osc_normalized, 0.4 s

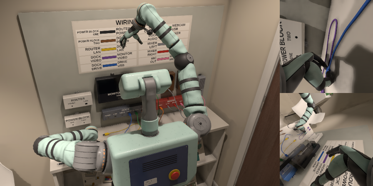R 526 -82 621, 45 -30 -84, 27 94 -19, 81, tips 13 -10 103, 18 89 104, 3 90 105. L 561 288 2, 6 57 -82, -99 -4 -10, 3, tips 15 -28 90, 16 -48 91, 5 -38 53. Base. Camera -509 249 921, 82 -30 -48, -34 -94 1

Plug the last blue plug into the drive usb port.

[0.000, 0.000, 0.000, 0.000, 0.000, 0.000, -1.00, 0.000, 0.000, 0.000, 0.000, 0.000, 0.000, 0.000, 0.000, 0.000, 0.000, 0.000, 0.000, 0.000, 0.000, 0.000, 1.00, 0.012, -0.067, -0.052, 0.019, 0.059, -0.052, 0.000, 0.000, 0.000, 0.000, 0.000, 0.000]
